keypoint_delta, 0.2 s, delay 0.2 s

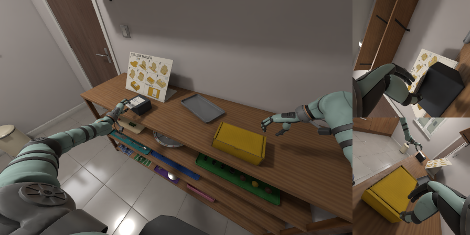R 399 431 358, 0 100 0, -83 0 56, 34, tips 12 16 104, 17 63 105, 4 63 106. L -322 487 638, 19 48 85, -35 85 -40, 31, tips 13 -18 104, 17 -61 105, 4 -61 105. Base. Head 23 39. Camera 1426, -2 68 73, 100 3 0

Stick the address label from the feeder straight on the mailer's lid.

R500500500504500497496500502t500500500i500500500m500500500 L500500500503492504497508496t500495500i500504500m500505500 B500500500 E499500
